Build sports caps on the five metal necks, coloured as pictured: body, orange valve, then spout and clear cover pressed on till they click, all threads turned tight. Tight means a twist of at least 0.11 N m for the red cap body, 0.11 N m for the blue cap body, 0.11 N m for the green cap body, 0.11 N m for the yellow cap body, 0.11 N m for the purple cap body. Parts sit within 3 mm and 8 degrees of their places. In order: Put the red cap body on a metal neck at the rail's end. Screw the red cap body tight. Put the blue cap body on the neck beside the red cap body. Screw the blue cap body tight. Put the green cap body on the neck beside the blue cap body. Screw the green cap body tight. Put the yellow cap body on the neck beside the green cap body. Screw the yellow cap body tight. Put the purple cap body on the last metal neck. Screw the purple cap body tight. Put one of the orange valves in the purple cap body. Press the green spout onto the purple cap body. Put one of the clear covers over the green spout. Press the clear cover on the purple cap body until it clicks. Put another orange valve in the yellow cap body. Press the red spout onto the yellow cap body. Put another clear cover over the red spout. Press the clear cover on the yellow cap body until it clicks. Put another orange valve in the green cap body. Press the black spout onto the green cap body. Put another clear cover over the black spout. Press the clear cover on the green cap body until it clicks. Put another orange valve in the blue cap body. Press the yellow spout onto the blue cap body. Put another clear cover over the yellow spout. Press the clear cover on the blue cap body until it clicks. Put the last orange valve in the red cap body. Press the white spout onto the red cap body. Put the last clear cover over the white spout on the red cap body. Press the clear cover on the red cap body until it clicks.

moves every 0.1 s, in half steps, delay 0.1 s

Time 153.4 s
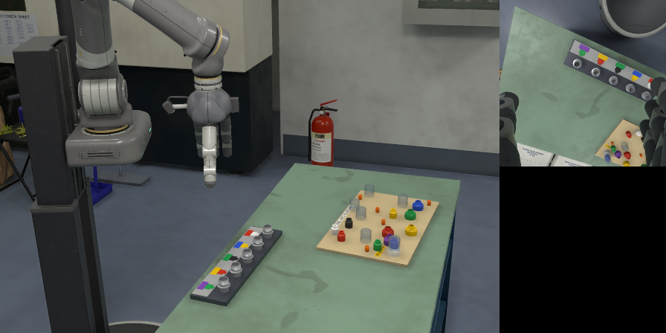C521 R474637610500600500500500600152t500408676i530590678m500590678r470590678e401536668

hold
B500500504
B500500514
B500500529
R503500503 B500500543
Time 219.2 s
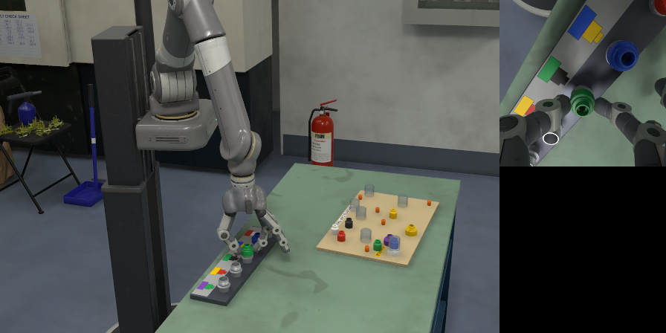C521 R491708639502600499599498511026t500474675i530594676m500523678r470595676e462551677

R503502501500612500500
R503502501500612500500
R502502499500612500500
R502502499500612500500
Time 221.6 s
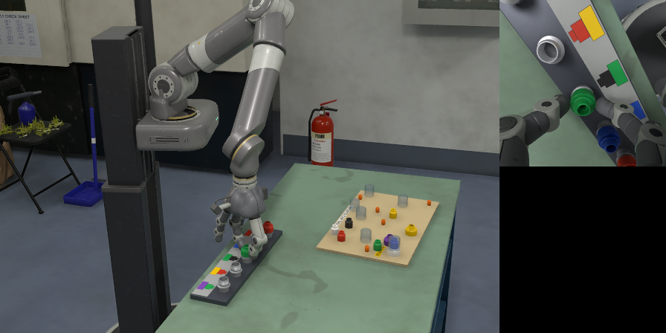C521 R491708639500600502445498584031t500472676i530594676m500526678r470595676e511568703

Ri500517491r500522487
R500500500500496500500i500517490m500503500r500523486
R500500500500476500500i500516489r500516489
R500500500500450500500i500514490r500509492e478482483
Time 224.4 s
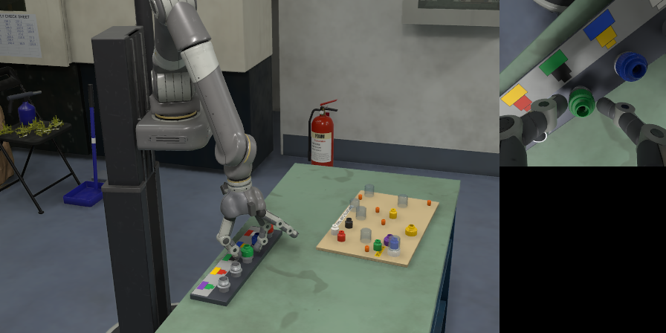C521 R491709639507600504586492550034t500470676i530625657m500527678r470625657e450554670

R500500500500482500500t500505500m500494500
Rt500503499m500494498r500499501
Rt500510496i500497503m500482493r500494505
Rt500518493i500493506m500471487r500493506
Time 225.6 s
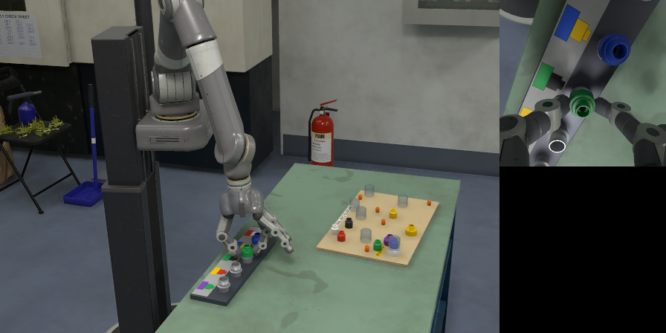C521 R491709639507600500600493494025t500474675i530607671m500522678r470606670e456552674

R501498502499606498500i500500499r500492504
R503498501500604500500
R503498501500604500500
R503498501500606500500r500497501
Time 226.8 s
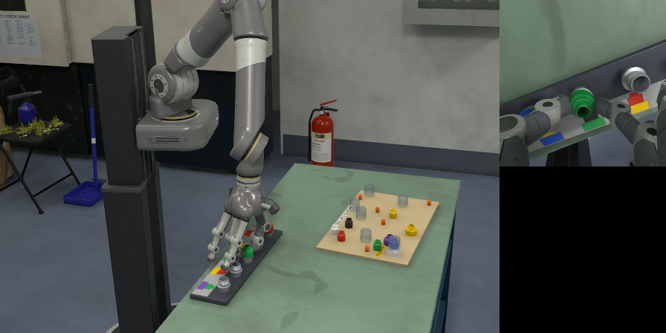C521 R491710640494600496421493439025t500474675i530601674m500522678r470594676e495556694

R503500498498604501500
R501500497498606501500
R501502497500604500500
R501502497500588500500e531532509
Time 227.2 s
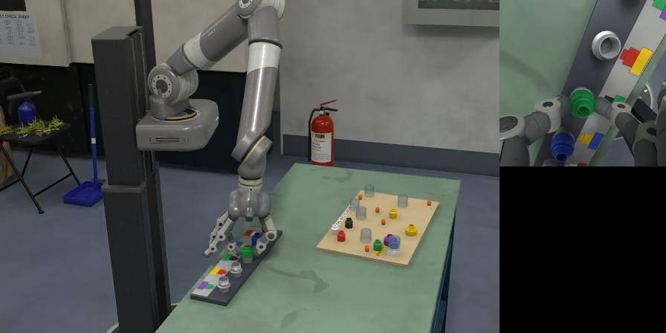C521 R491710640493600501402493516025t500474675i530601674m500522678r470594676e506564700

R501502497501572502500
R499502498501556502500
R499502498500546500500
R499502498500536500500
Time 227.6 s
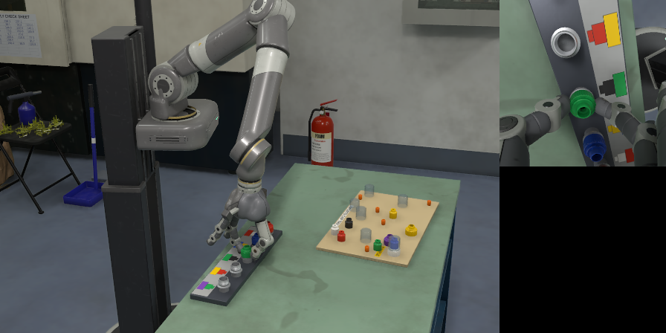C521 R491710639494600505426492567025t500475675i530601674m500522678r470594676e512570702

R499500498500528500500
R499502498500522500500
R499502498500518500500
R499500498502512499500
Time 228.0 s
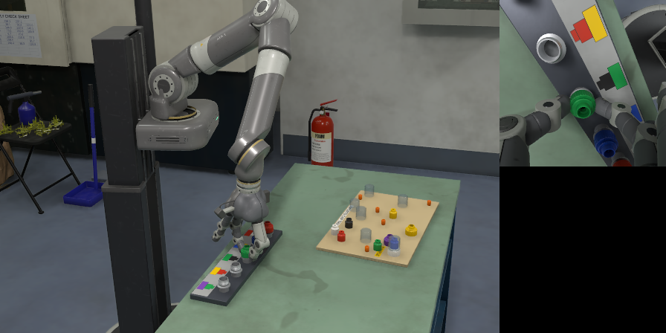C521 R491710639495600506441492581025t500475675i530601674m500522678r470594676e514572703

hold
R499502498500506500500
hold
Rt500515495i500506497m500474490
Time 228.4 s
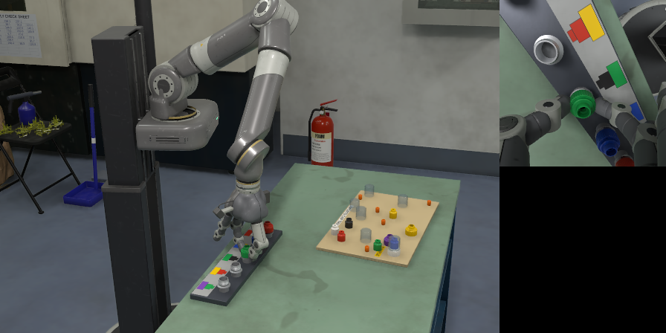C521 R491710639496600506444492582025t500475675i530601674m500523678r470594676e514572703

R499500498t500506498i500502499m500490497
R499498498t500499500i500499500m500501500
Rt500498500m500502500
R501500502t500497500i500498501m500502500
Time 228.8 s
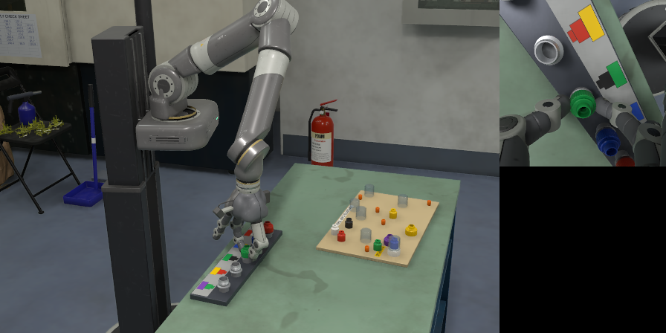C521 R491710639496600506444492583027t500474675i530603673m500524678r470594676e514572703

Rt500496500m500503500
Rt500492500i500511493m500507499r500514493
Rt500494500i500515490r500517491
Rm500504500r500517490
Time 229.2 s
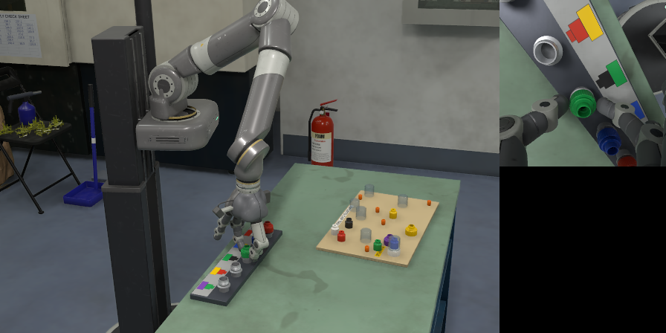C521 R491710639496600506446492584036t500470675i530603673m500528678r470597675e514572703

R498500501i500511491r500516489
Ri500509493r500514490
Ri500508493r500511492
hold
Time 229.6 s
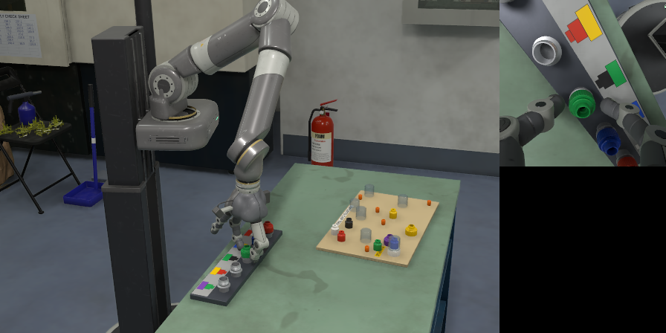C521 R491710639496600506446492584044t500466675i530619662m500532678r470619662e514572703

hold
R500488500r500502498
R501474502500498500500i500501499
R509456504500486500500
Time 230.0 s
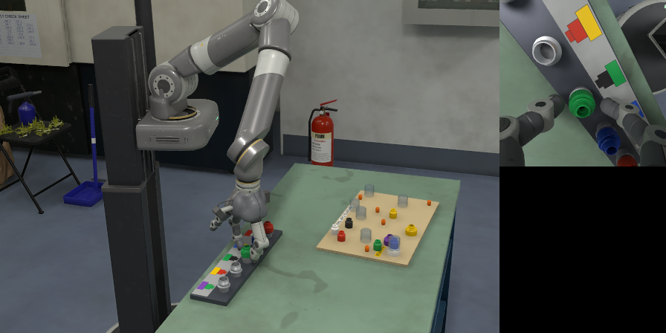C521 R491709639496600507446492584044t500466675i530624657m500532678r470623659e514571704

R523448507502470499500
R543460513502442496500
R563480518503418493500
R577492523503402493500
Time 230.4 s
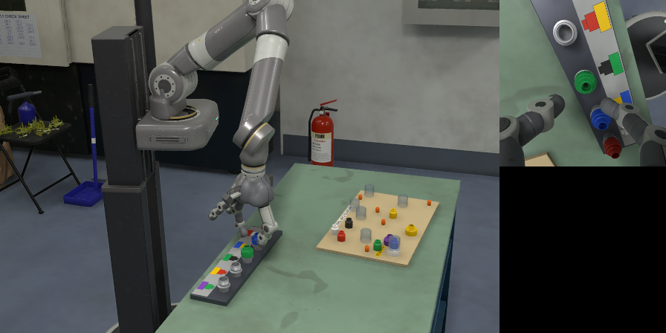C521 R496699641496600506427493568044t500466675i530625657m500532678r470623659e510563709

R583498524503394493500
R584500526505392492500
R584500526504392491500
R585498523502390492500
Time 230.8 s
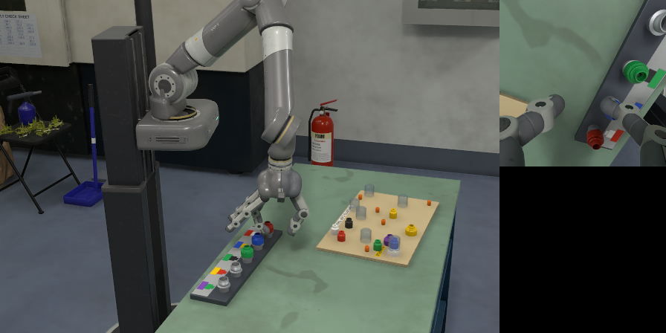C521 R514699646496600506400497495044t500466675i530625657m500532678r470623659e507559710

R584498526502390492500
R584500526502392492500
R585500523502392492500
R585500523502392492500
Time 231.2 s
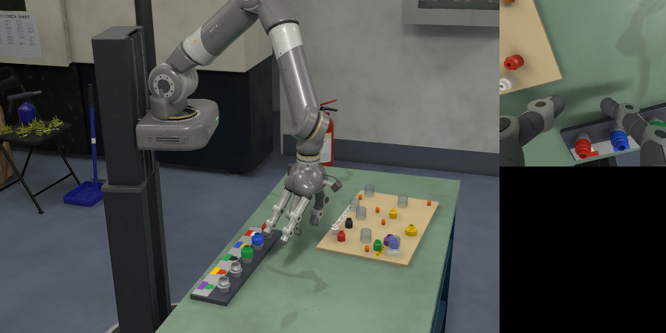C521 R533698652497600505438502422044t500466675i530625657m500532678r470623659e505557709

R584500526502392492500
R584498526500392493500
R584498526500392493500
R584500526501392494500
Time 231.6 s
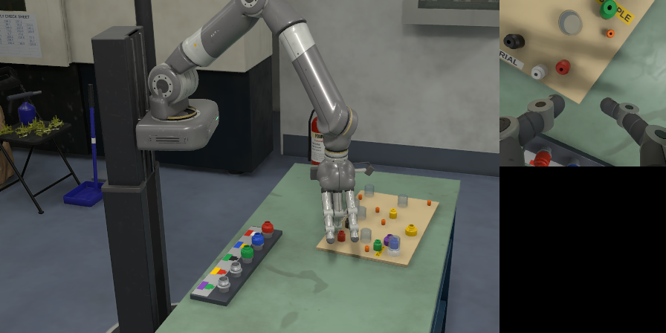C521 R551698657499600504517504402044t500466675i530625657m500532678r470623659e505559706

R583500524500390493500
R583500524500390493500
R583500524500392493500
R584502526499392494500
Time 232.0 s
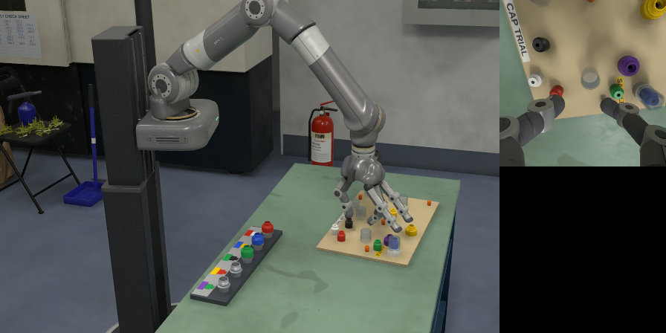C521 R570698662500600504585503447044t500466675i530625657m500532678r470623659e508565701

R586500525499390494500
R584500526499390494500
R583500524499392494500
R579502522499398494500
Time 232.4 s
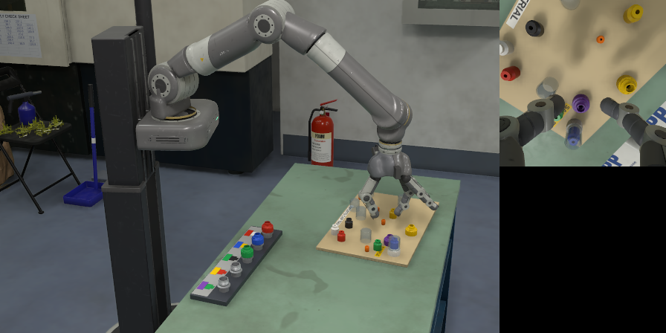C521 R589698668500600504596499528044t500466675i530625657m500532678r470623659e513575697

R571502520499410494500
R550506516498434497500
R530508510498458497500
R515508505499480498500
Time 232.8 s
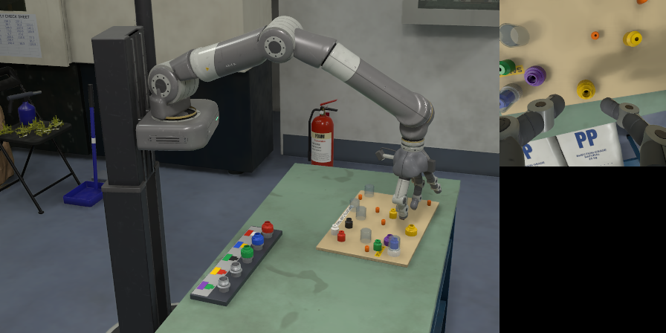C521 R604699672501600503558497582044t500466675i530625657m500532678r470623659e518586696

R506506501
hold
hold
hold
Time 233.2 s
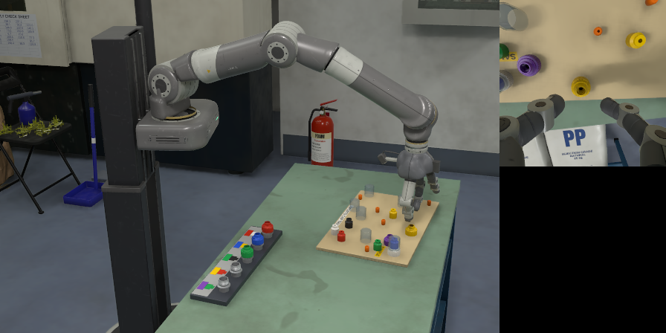C521 R606700673501600503550497587044t500466675i530625657m500532678r470623659e519589697

hold
hold
R499508498
R499520498
R500538500
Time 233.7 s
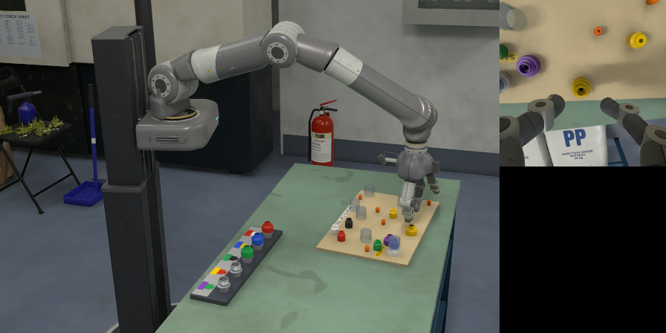C521 R606702673501600503550497586044t500466675i530625657m500532678r470623659e519589696

R501548502
R500548500
R500536500t500503501m500495500r500502498
R500524500t500504501
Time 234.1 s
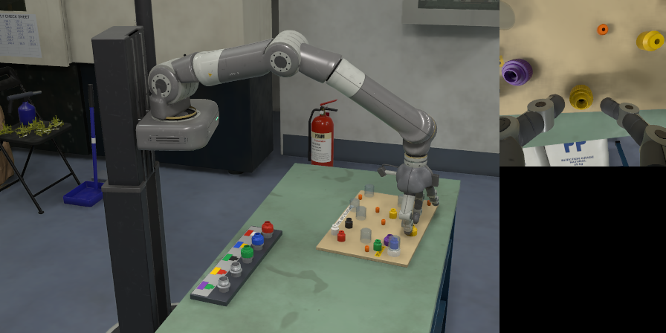C521 R606711673501600503550497586044t500466675i530625657m500532678r470623659e521595696

R500514500m500495500
R499508498t500505500m500495500
R499506498t500506500m500495500
Rt500506500m500495500
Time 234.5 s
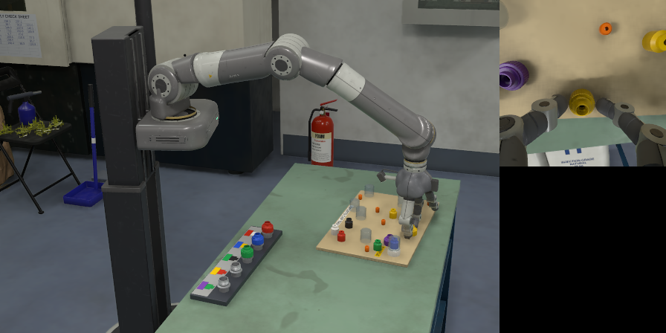C521 R606714673501600503550497586033t500470676i530625657m500526678r470622659e522597696

Rt500505500m500495500
Rt500503499i500499501m500495498r500502498
Rt500507497i500494505m500488495r500499501
R499504503502500499500t500512495i500493506m500481492r500495504
Rt500513495i500492506r500492506
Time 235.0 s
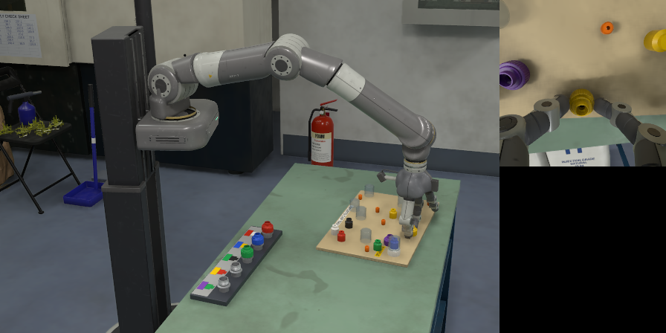C521 R606714672501600502550497586027t500472676i530622659m500523678r470621661e522597696

Rt500513496i500492506m500482494r500491507
Ri500492506r500492506
Ri500492505r500492505
Ri500492505r500496503
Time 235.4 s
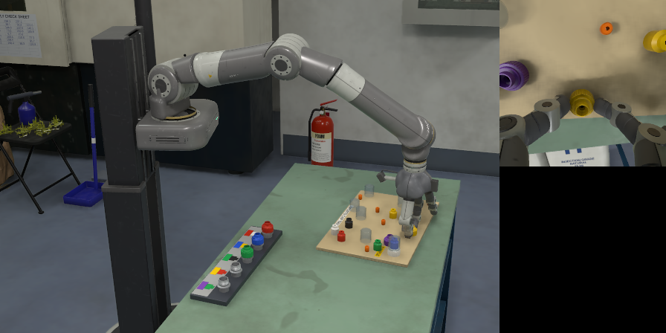C521 R606714673502600503550497586026t500473675i530612667m500523678r470611668e522597696

Rt500513496i500492505m500480493r500497502
R501492502t500514496i500492505m500479492r500496502
R498476501i500492505r500499501
R487452494i500492504r500498501
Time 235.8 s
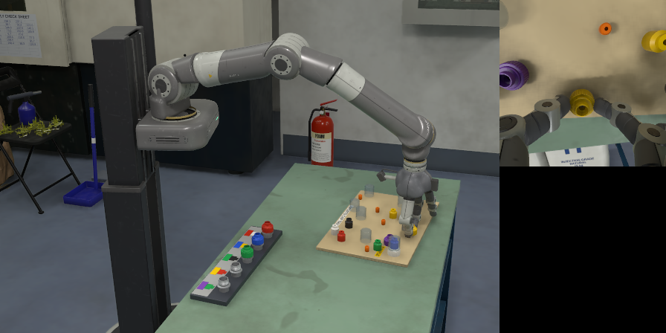C521 R606713673502600503550497586026t500473675i530603672m500523678r470605672e522596696

R468432487r500497501
R439430474500504500500r500499501
R413440462500506500500i500497501r500498501
R392462454501508502500
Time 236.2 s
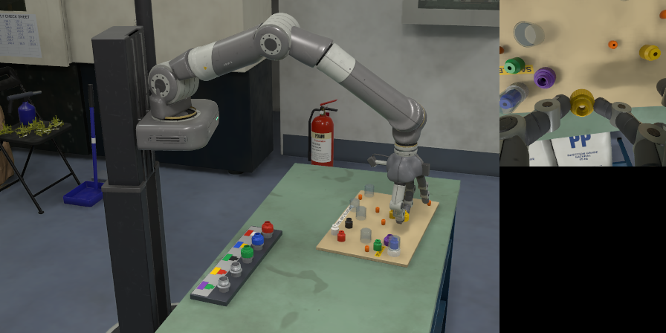C521 R596700669502600502552497586026t500473675i530596676m500523678r470605672e515583694

R382480453501508502500r500502498
R379494453501506502500
R380498450501506502500
R379500448501508502500
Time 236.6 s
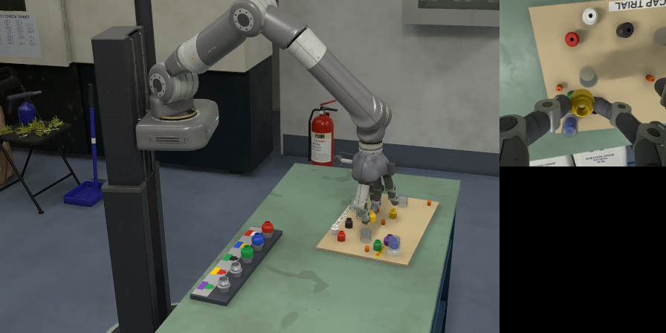C521 R570696658503600502556497583026t500473675i530594676m500523678r470600675e500566688

R379500448501508502500
R380500450501508502500
R380500450501508502500
R380500450501508502500
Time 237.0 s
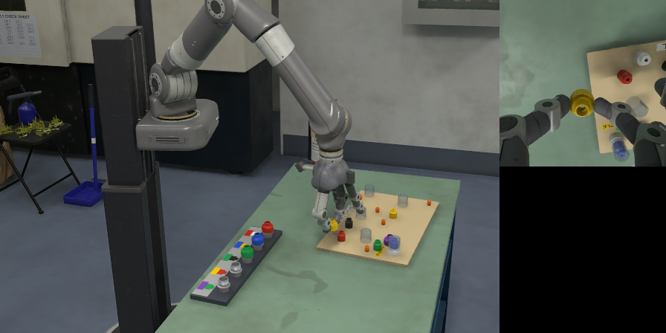C521 R544696647503600503561496579026t500473675i530594676m500523678r470601675e485557683

R378500451501508502500
R378500451501508502500
R380500450500506500500
R380500450500506500500
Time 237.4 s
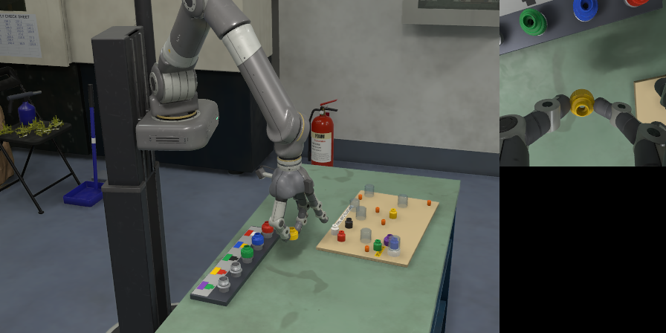C521 R517696636503600503565496576026t500473675i530594676m500523678r470601675e470552679

R381500451501508502500
R389502453501508502500
R402504459501506502500
R431508472499504503500
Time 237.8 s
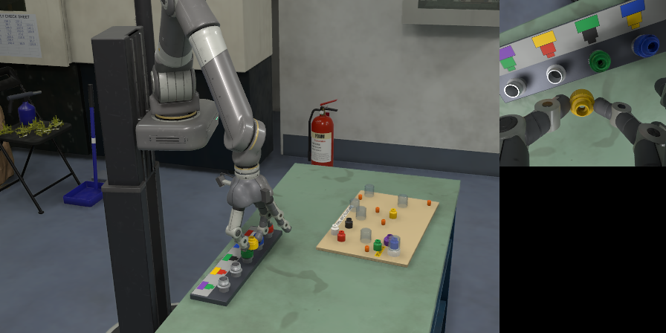C521 R492696626503600504569495572026t500473675i530594676m500523678r470601675e456550676

R461510482498504501500
R484508493
R494504499
hold
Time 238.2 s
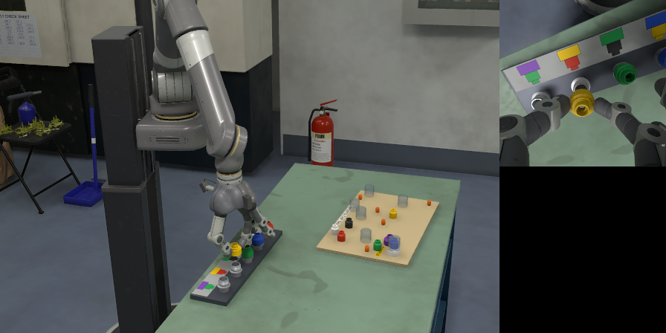C521 R484698622503600503571496571026t500473675i530594676m500523678r470601675e451551674

hold
hold
hold
R502508499t500514495m500478491
R502518499498500501500
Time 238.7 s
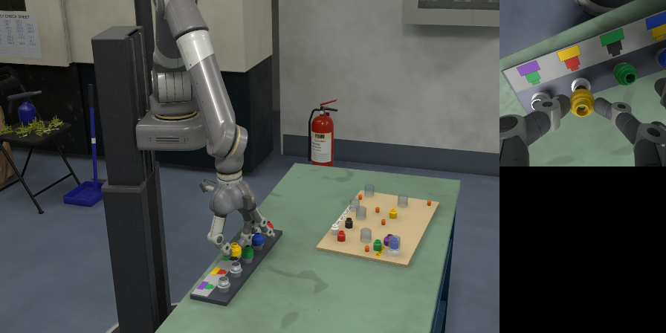C521 R484698622503600503571496571026t500473675i530594676m500523678r470601675e451551674

R500532500t500515495
R500538500
R500534500
R500526500
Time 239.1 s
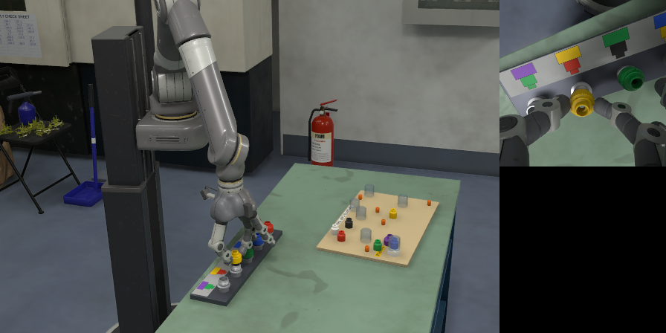C521 R484704622502600502571497571026t500474675i530594676m500523677r470601675e453555671

R500518500
R500510500500504500500
R500504500500526500500
R500504500500552500500
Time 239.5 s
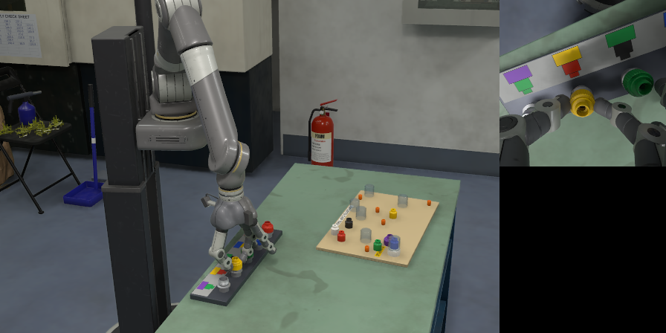C521 R484708622502600502572497570026t500474675i530594676m500523677r470601675e454557668

R500502500500580500500
R500502500500602500500
R500502500500610500500
R500502500500612500500
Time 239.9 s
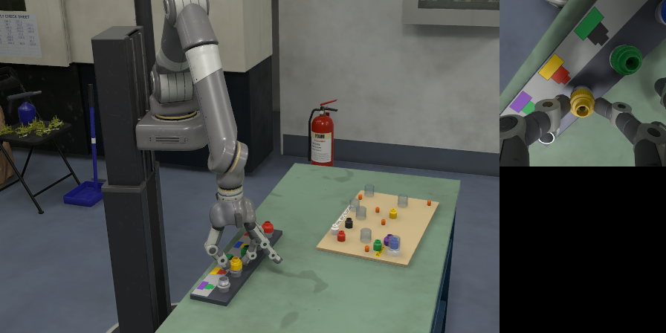C521 R484708622503600501598497520026t500474675i530594676m500523677r470601675e460556671

R501502502500612500500
R501502502500612500500
R502502499500612500500
R502500499500612500500
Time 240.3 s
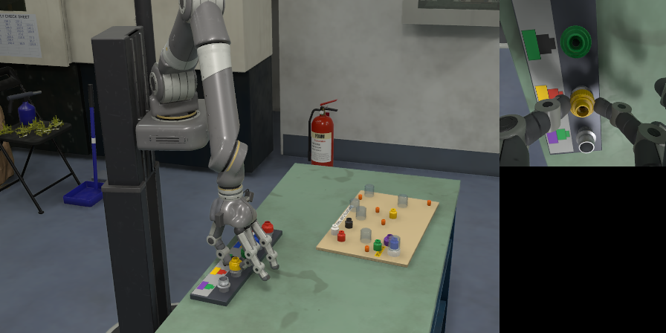C521 R484708622502600498580497440026t500474675i530594676m500523677r470601674e469556675

R502500499500612500500
R502502499500612500500
R502500499500612500500
R502500499500610500500
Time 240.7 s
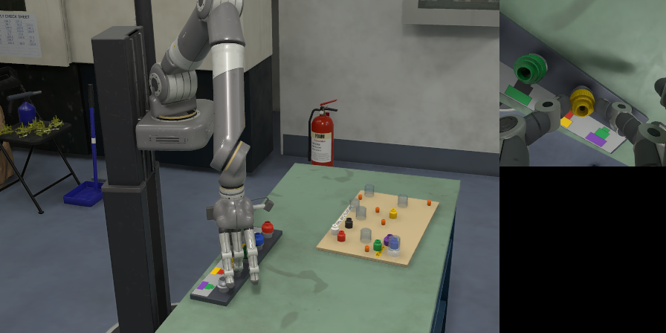C521 R484708622500600498508498400026t500474675i530594676m500523677r470601674e481558680

R502500499498610501500
R502500499498612501500
R502500499500612500500
R502500499500612500500
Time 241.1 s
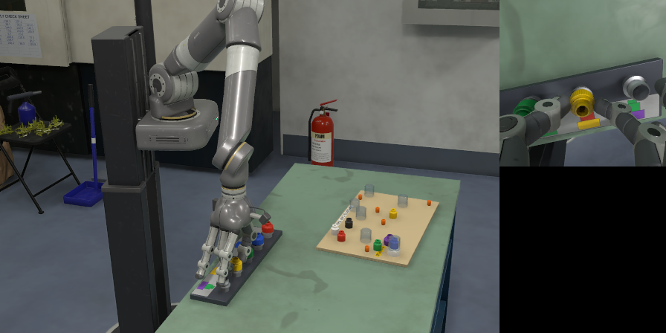C521 R484708622498600498431497428026t500474675i530594676m500523677r470601674e493562685

R500500500498612501500
R500500500498610501500
R500500500500608500500
R500500500500606500500
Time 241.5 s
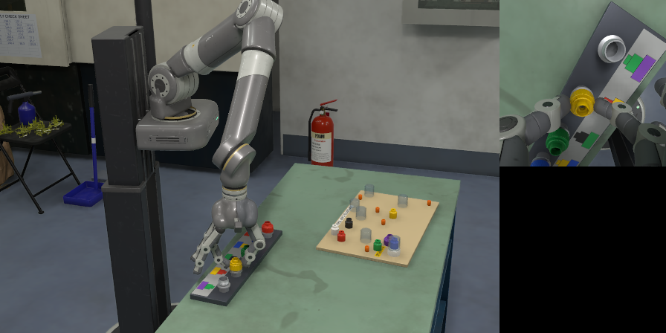C521 R484708622497600500400497505026t500474675i530594676m500523677r470601674e504570690

R500500500500590500500
R500500500500568500500t500511496m500483494r500506497
R500500500500548500500t500504499m500494498r500502499
R500500500500534500500t500499500m500501500r500499500
